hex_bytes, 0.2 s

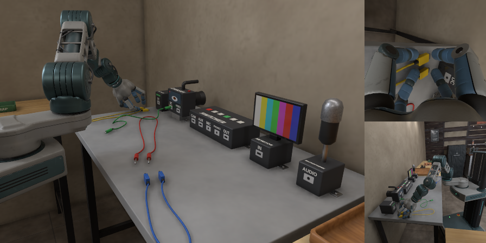R -219 360 1368, 48 74 47, 87 -47 -14, 41, tips 0 -30 157, 30 0 157, 0 30 157, -30 0 157. Base. Camera 391, 0 31 95, 100 0 0

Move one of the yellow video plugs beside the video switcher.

83283384B800800800BE1800800800800800800800800800800800800800800800
